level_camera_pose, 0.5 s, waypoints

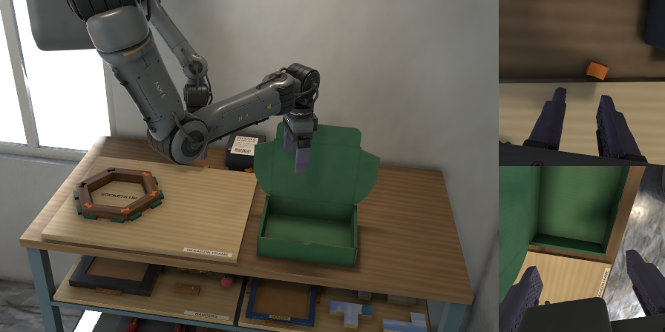R 138 736 1235, 0 100 0, 21 0 -98, 94. L -136 935 1576, 0 100 0, 94 0 -34, 35. Base. Camera 1007, 2 53 85, 100 -3 0
R535684559500600500521500402094 L466734644500600500594500466035 B500500500

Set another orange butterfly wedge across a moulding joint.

L474740651500600500587500451035
